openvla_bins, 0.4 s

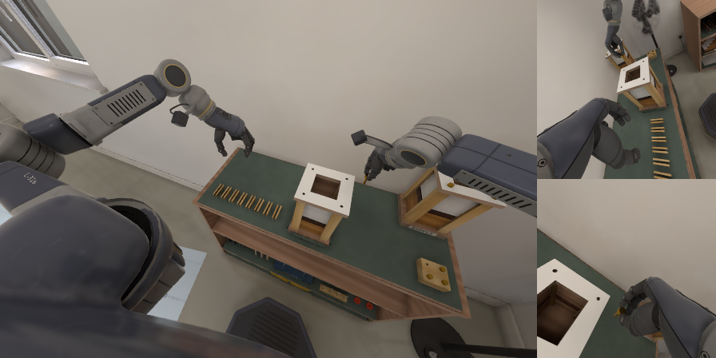R 306 -12 539, 0 65 76, 40 -70 59, 4, tips 14 39 124, 24 62 126, 6 54 123, -10 43 56, -22 42 51. L -102 -83 554, 0 64 76, -100 5 -5, 50, tips 15 -14 125, 24 -79 126, 6 -79 125, -10 -40 66, -21 -39 59. Base. Camera 752, 0 -65 -76

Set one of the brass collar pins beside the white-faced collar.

60 93 155 128 128 128 0 128 128 128 128 128 128 128 128 128 128 128 128 128 128 128 128 128 128 128 128 128 134 128 128 128 128 128 128 128 128 128 128 128 128 128 128 128 128 128 128
